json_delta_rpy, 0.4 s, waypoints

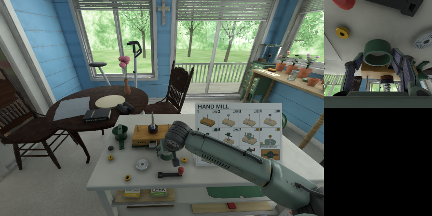R 686 38 53, 47 17 -87, -34 94 0, 72. Base. Camera 246 10 550, 86 10 -50, 12 -99 0

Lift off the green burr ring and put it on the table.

{"arm": {"position": {"x": -1.9, "y": -1.1, "z": -23.4}, "rotation": {"roll": 0.0, "pitch": 0.2, "yaw": 0.0}, "grip": 0.52}}
